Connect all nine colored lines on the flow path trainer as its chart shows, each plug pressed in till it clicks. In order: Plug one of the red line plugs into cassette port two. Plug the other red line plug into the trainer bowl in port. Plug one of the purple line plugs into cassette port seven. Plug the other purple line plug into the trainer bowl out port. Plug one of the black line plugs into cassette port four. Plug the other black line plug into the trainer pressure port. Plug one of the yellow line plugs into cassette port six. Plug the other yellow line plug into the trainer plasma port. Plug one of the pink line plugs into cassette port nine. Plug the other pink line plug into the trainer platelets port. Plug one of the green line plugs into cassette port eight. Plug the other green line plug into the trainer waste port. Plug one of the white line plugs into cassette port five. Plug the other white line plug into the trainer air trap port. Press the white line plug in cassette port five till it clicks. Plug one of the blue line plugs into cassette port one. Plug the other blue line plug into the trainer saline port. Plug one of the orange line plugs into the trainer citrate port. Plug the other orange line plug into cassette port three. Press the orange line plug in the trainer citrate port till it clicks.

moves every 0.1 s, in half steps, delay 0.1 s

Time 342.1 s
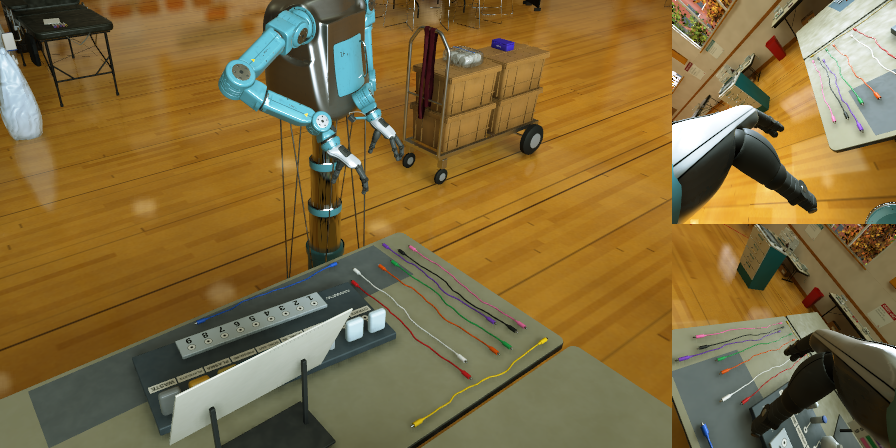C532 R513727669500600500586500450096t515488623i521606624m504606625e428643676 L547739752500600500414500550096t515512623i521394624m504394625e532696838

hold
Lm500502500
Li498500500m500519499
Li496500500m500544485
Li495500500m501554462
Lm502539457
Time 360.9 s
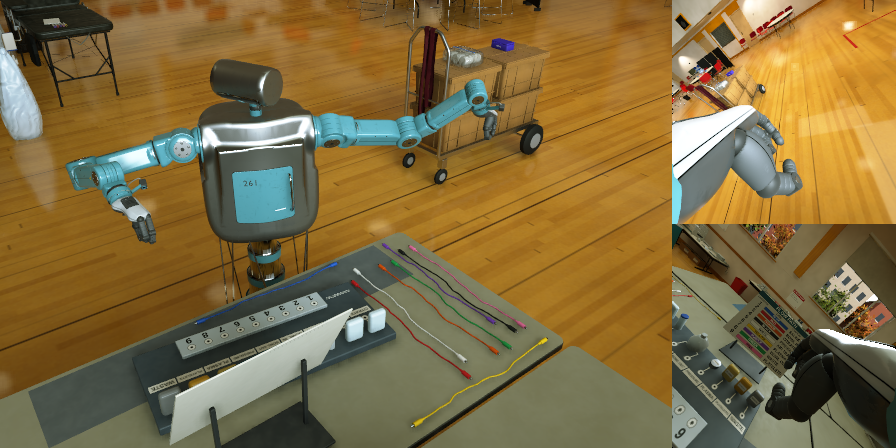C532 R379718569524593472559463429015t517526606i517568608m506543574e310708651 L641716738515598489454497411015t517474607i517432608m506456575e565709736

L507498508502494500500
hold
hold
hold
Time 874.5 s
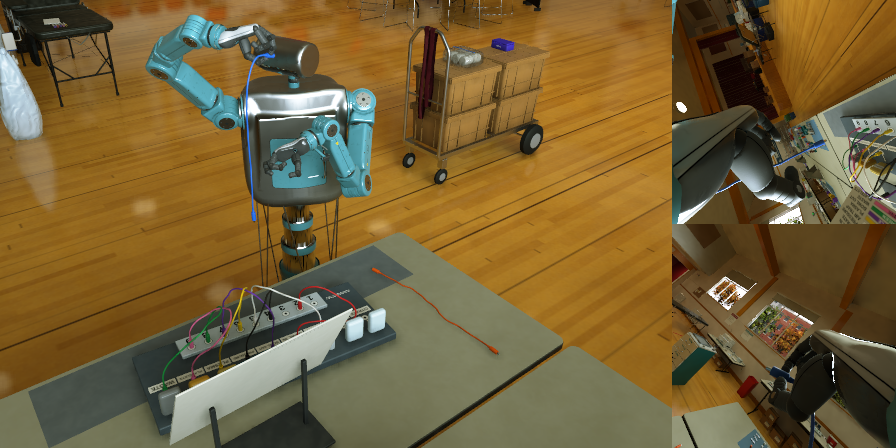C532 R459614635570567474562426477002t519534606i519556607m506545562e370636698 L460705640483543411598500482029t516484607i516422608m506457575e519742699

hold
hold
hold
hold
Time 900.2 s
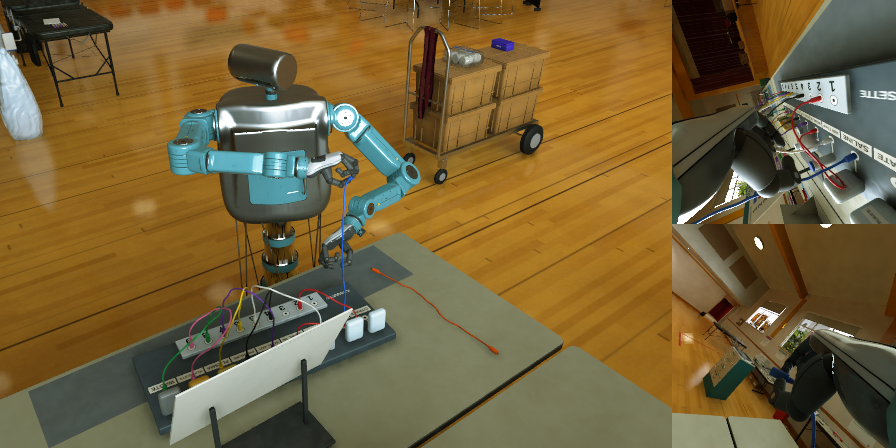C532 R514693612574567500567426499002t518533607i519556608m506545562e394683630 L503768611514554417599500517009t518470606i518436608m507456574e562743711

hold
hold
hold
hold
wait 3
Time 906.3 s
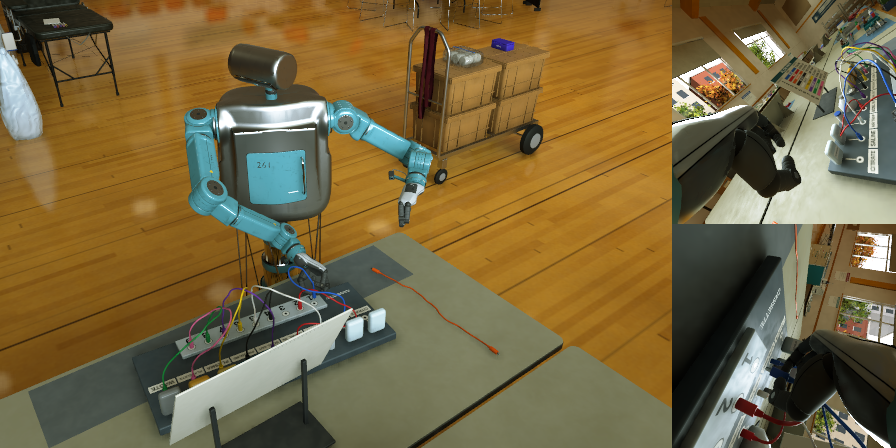C532 R485792608499554416600500499002t519534607i519556608m506545562e405720637 L552740624490593463525538589009t518470606i518436608m507456574e573730730

hold
hold
hold
hold
hold
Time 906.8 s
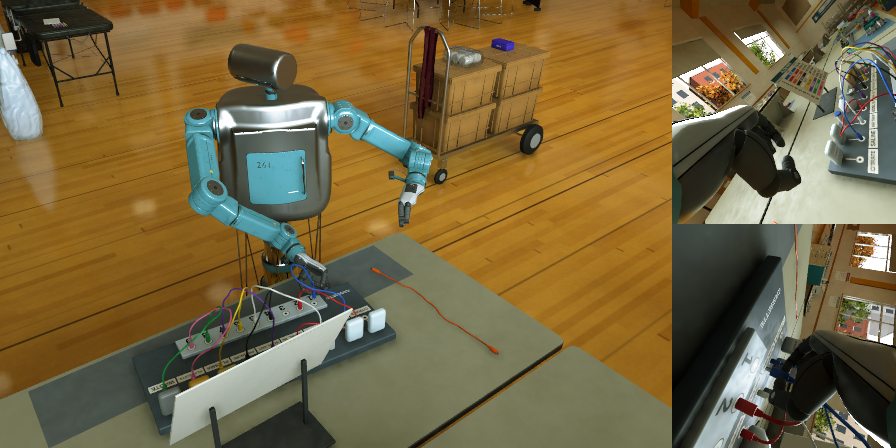C532 R485792608499554416600500499002t519534607i519556608m506545562e405720637 L552740624490593463525538589009t518470606i518436608m507456574e573730730

hold
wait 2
R502504500
R502508498e496516504
R502512496e493524509
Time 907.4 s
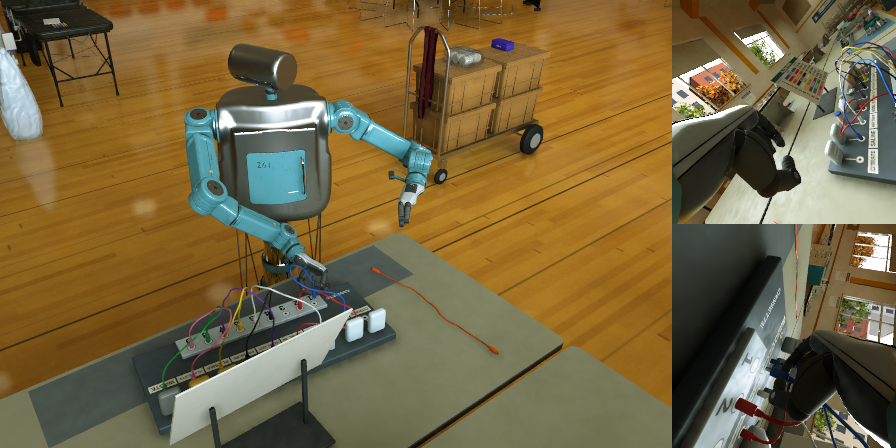C532 R485792608499554416600500499002t519534607i519556608m506545562e405720637 L552740624490593463525538589009t518470606i518436608m507456574e573730730

R500516496e493524509
R502512498e495520508
R500510500e495518508
R500506500e492516507
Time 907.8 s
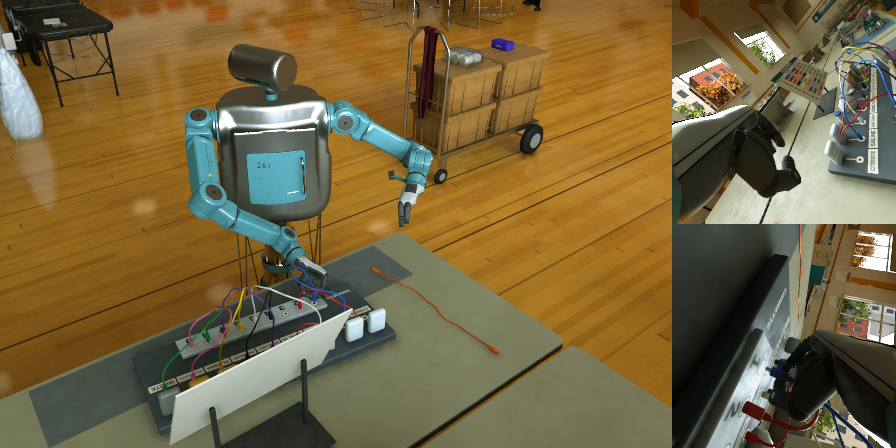C532 R486795607499555416600500499002t519534607i519556608m506545562e404725639 L552740624490593463525538589009t518470606i518436608m507456574e573730729

R498508502e492516507
R498506502e490516507
R498504502e490514507
R498504502e490514507
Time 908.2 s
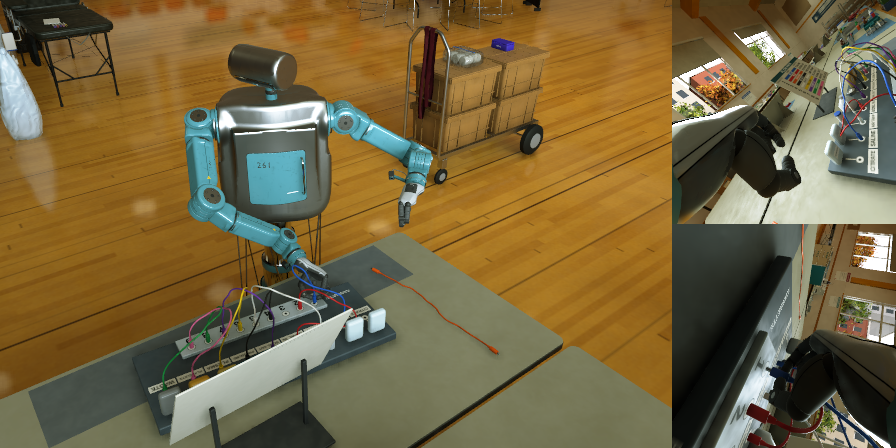C532 R486796607499554416600500499002t518534607i519556607m506545562e402728640 L552740624490593463525538589009t518470606i518436608m507456574e573730730

R498506504t500508496i501493496e492514507
Rt501510495i502491495e494510504
R498504504t501511494i502490494
R498504504t502512494i502489494
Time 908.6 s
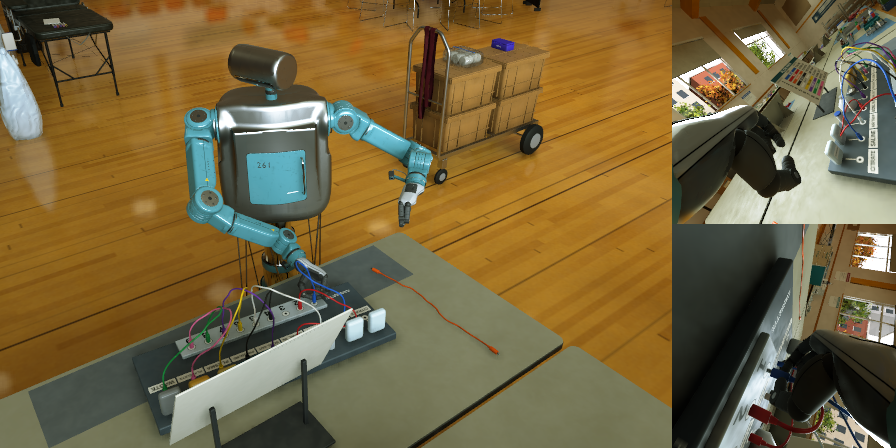C532 R485797608500554416600500499002t517534606i519556607m506545562e400730641 L552740624490593463525538589009t518470606i518436608m507456574e573730730

Rt502513493i503488493
R498504502t502514493i503487492
hold
hold
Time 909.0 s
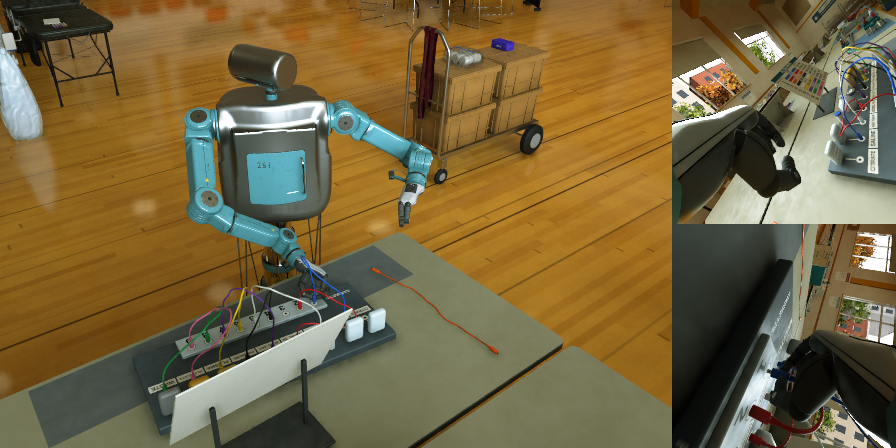C532 R485797608500554416600500499001t517534606i519556607m506545562e400731641 L552740624490593463525538589009t518470606i518436608m507456574e573730729

hold
hold
R496506500t503518489i504483488
R494510500t503519488i504482487
R492514503i504481487
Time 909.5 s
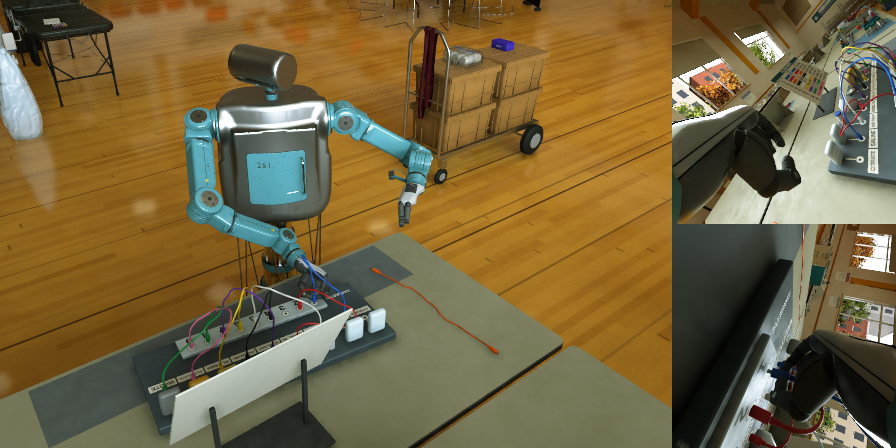C532 R485797608500554416600500499001t517535606i519556607m506545562e400731641 L552740624490593463525538589009t518470606i518436608m507456574e573730729

R492516503t503519489
R492516503 L500500500
R492516505
R490516505
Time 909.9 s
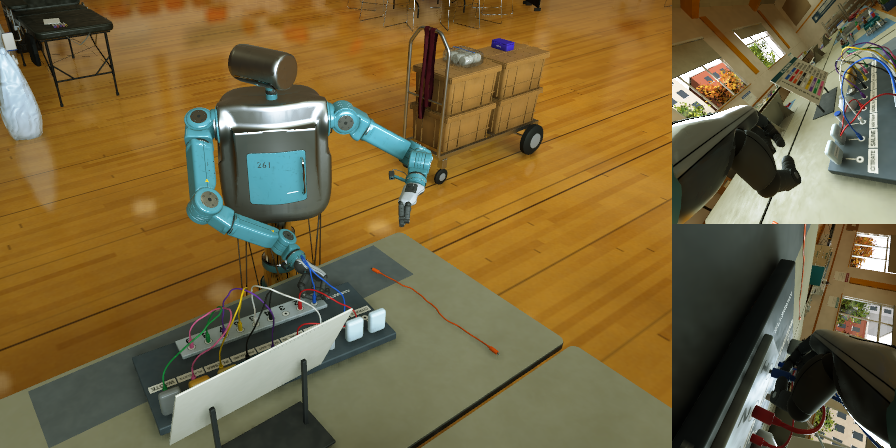C532 R485798608500554416600499499000t517535606i519557608m506545562e400732642 L553740625490593463525538589009t518470606i518436608m507456574e573730730

hold
R490518503
R490522503
R492522503
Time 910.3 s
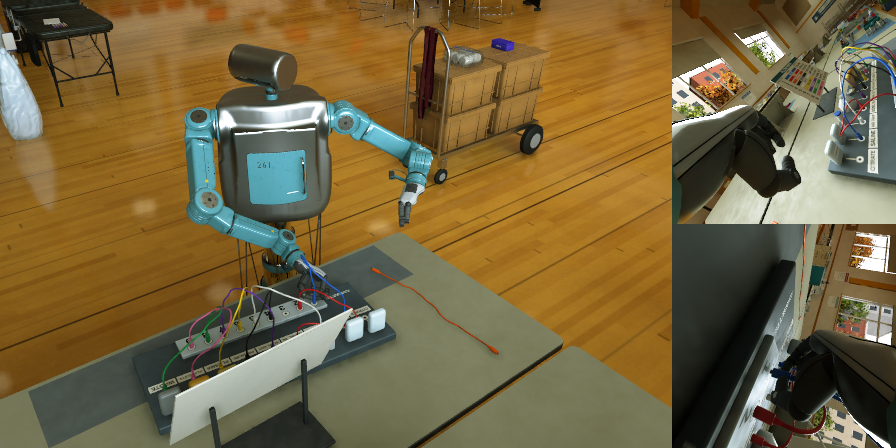C532 R485798608500554416600499499000t517536605i519557608m506545562e400732642 L553740625490593463525538589009t518470606i518436608m507456574e573730730

R492522503
hold
hold
hold
